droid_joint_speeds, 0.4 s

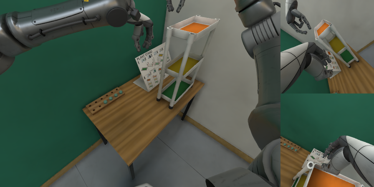R joints 83 61 -32 78 82 -94 8, 736 -349 605, 1 1 -100, 90 43 1, 22, tips 15 31 134, 26 69 135, 6 70 135, -11 43 71. L joints 96 30 -60 103 73 -70 37, 603 -158 503, 13 -3 -99, -51 85 -9, 22, tips 15 -32 134, 26 -70 135, 7 -70 136, -11 -44 71. Torso joints 638. Base. Head -15 45. Camera 135 -23 719, 68 -18 -71, -26 -97 0

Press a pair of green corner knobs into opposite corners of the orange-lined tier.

[0.05, 0.00, -0.03, -0.04, 0.01, -0.01, -0.01, 0.78, 0.000, 0.000, 0.000, 0.000, 0.000, 0.000, 0.000, 0.000, 0.000, 0.000, 0.000, 0.000, 0.03, 0.01, 0.00, -0.02, 0.03, 0.00, -0.01, 0.78, 0.000, 0.000, 0.000, 0.000, 0.000, 0.000, 0.000, 0.000, 0.000, 0.000, 0.000, 0.000, -0.086, 0.000, 0.000, 0.000, 0.00, 0.00]
